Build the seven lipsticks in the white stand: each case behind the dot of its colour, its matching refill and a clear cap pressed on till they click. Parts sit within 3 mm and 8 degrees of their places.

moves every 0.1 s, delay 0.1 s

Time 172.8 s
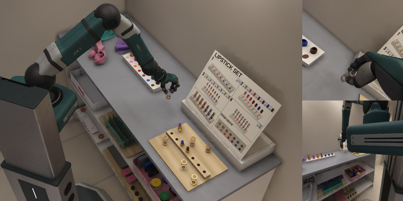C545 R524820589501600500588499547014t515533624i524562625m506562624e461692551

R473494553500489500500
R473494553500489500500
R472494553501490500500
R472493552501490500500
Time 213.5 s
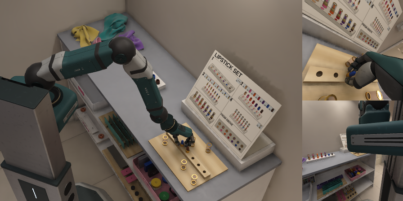C545 R540838519500600500600500499019t515530624i524564625m506564625e476705516

Rt500504500i500495500m500496500
hold
Ri500495500m500496500
Rt500503500i500495500m500496500
Rt500498500i500494500m500496500
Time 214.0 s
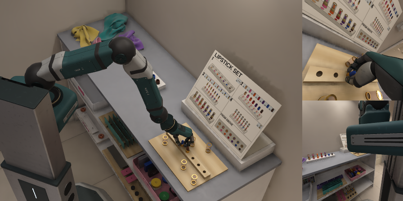C545 R540838519500600500600500499012t515533624i524559626m506560625e476705516

Rt500499500i499499499m501500500
Rt500506499i499498499m500499499
Rt501514496i499496498m500497498
Rt502517495i499493498m499494497
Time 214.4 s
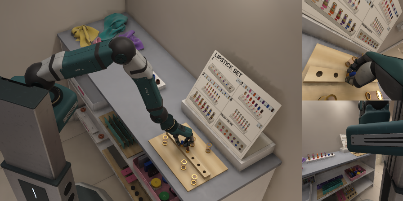C545 R540838519500600500600500499010t515533624i524557625m506559625e476705516

R500495500t502514495i498493497
R500489501t501514495i498492497m500492497
R499481503
R497478508500499500500t501513496i498491497m500493497
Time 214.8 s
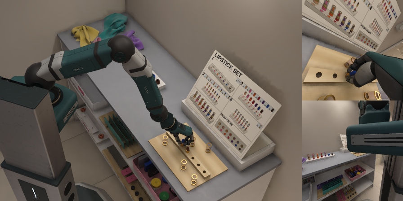C545 R540835519500600500600500499007t515535624i524557625m506559625e476703516

R493484523500495500500
R489492537500492500500
R486496547500490500500
R485497551500489500500
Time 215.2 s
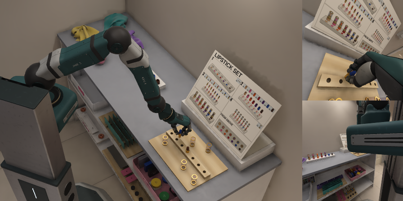C545 R536830530500600500600500507008t515535624i524557625m506558625e472697521

R484497553500489499500
R484497554501489499500
R484497554501489500500
R484497554500489500500
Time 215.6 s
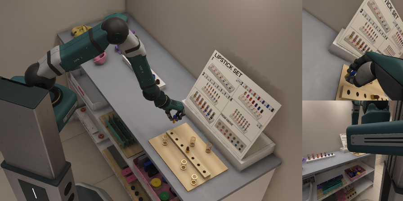C545 R530828551501600500597499523008t515535624i524557625m506558625e470695532

R483497554500489500500
R483497553500489500500
R484497554501489500500
R484497554501489499500
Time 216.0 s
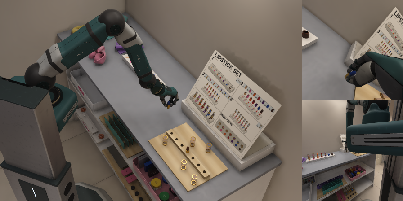C545 R524827573501600500592499538008t515535624i524557625m506558625e466694544

R483497554501489499500
R483497553500489500500
R483498553500489500500
R483497554501490500500
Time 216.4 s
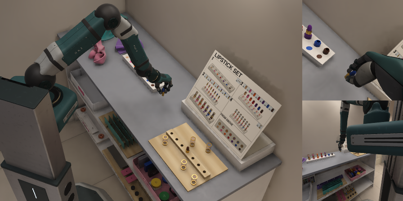C545 R518826595502600501585498553008t515535624i524557625m506558625e461695554

R483497553501490500500
R483497553501490500500
R483497553501491499500
R483498551501491499500
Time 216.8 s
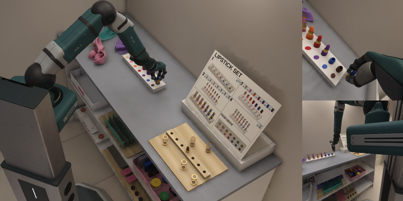C545 R513825614502600501578498563008t515535624i524557625m506558625e456698564

R485499542501493500500
R489501532501495500500
R494504518
R498506507500499500500
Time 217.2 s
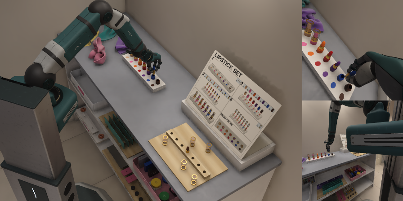C545 R507825633502600502570497571008t515535624i524557625m506558625e452701571

R499505501
hold
hold
hold
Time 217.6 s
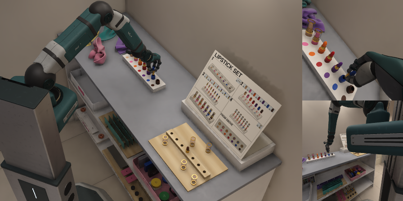C545 R507827633502600502570497571008t515535624i524557625m506558625e452703573

R500500500
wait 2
R500502500
R500504500
R500506500
R500507500
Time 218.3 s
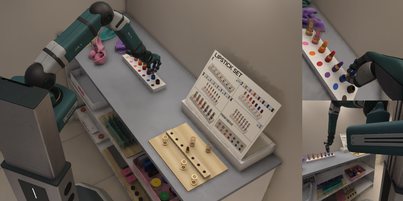C545 R507828633502600502570497571008t515535624i524557625m506558625e453704573

R500505500
Rt502514495i499493497
hold
hold
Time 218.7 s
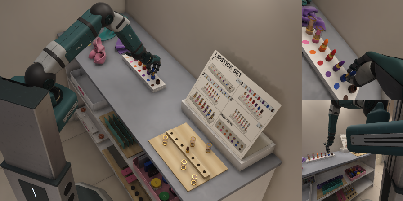C545 R507830633502600502570497571007t515535624i524557625m506558625e453705573

R500504500t503521492i497489496m499490495
R500508500t503523491i497488496m499489495
R500510500
R500510500i497487495m500488495
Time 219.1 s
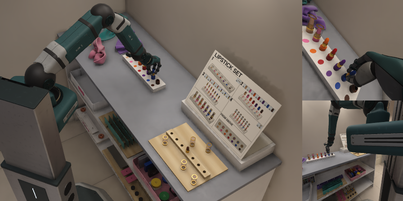C545 R507832633502600502570497571006t516536624i524557626m506558625e454707574

R499510500
R499511499
hold
hold
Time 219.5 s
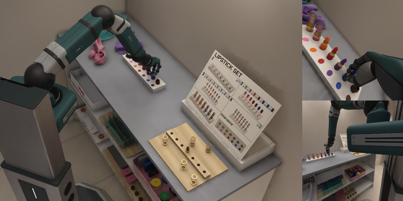C545 R507833634503600503570496571006t516536624i525556625m506558625e454709574

R499505499t501517493i497491496m499491496
R499501500t500506498i499497499m500497499
R500499500t500499500i500501500m500501500
R500497499t500497500i500503500m501503500
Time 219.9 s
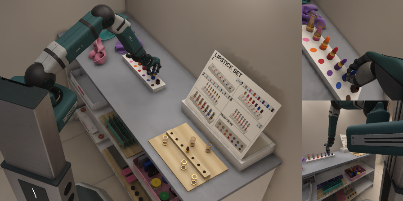C545 R507833634503600503570496571007t516536624i525557625m506559625e454708574

R500493499t500495500i500505500m500505500
R500486500m500504500
R500476500t500498500i500505500m500502500
R501470497
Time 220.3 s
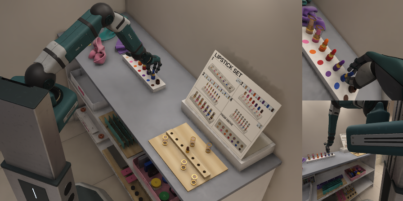C545 R507829633502600502570497571017t516531624i525562625m506564625e453706573

R506473482500503500500t500499501i499502500
R512481464500506500500m500501500
R516491453500508501500
R517498450499509501500
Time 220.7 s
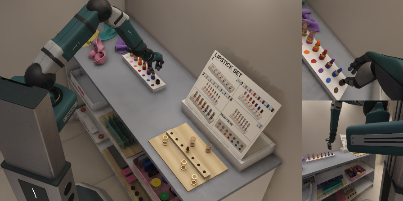C545 R510819623503600502574496567020t515530624i524564625m506564625e452696568

R517502449499509501500
R517504449500510500500
R518504448500510500500
R518504448499510500500
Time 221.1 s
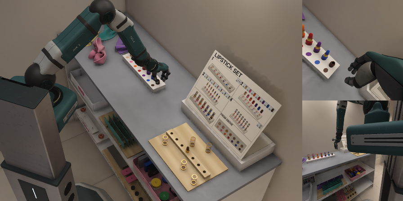C545 R516820603502600502583497556020t515530625i524564625m506565625e456692559

R518504448499510501500
R518504448499511501500
R518504447499511500500
R518503447500511500500
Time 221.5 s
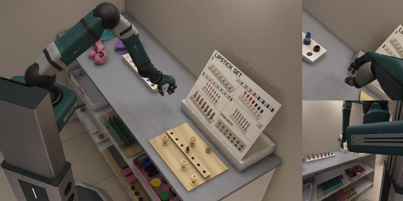C545 R523821581502600501590498543020t515530625i524564625m506565625e461691549

R517503447500511500500
R517504447499511500500
R517504448499511501500
R518504448499511501500
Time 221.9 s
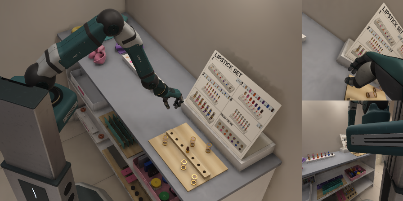C545 R530823560501600501596498528020t515530625i524564625m506565625e465691539

R518503447499511500500
R517503447500511500500
R517503447500511500500
R517504447499510500500
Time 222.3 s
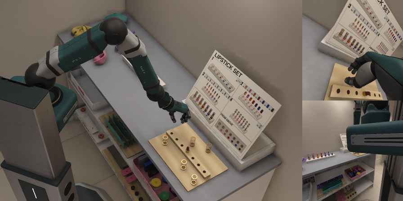C545 R536824542501600500599499514020t515530625i524564625m506565625e469693528

R517504447499510500500
R516504449500510500500
R514503456500509500500
R510504466500506500500
